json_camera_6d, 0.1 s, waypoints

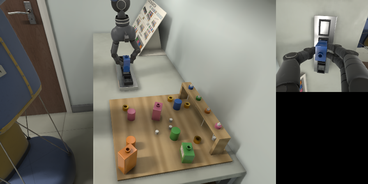R -60 -157 883, 4 77 64, -98 15 -12, 27, tips 0 -27 176, 15 23 178, -15 23 178. Base. Camera 531, 5 -78 -62
{"arm": {"position": [-0.060, -0.157, 0.883], "rotation": [0.185, 0.624, -0.759, -0.982, 0.146, -0.119], "gripper": 0.027, "thumb": [0.000, -0.027, 0.176], "index": [0.015, 0.023, 0.178], "middle": [-0.015, 0.023, 0.178]}, "base": [0.000, 0.000, 0.000]}

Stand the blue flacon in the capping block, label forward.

{"arm": {"position": [-0.061, -0.140, 0.897], "rotation": [0.187, 0.624, -0.759, -0.982, 0.146, -0.121], "gripper": 0.012, "thumb": [0.000, -0.010, 0.170], "index": [0.015, 0.009, 0.173], "middle": [-0.015, 0.009, 0.172]}, "base": [0.000, 0.000, 0.001]}
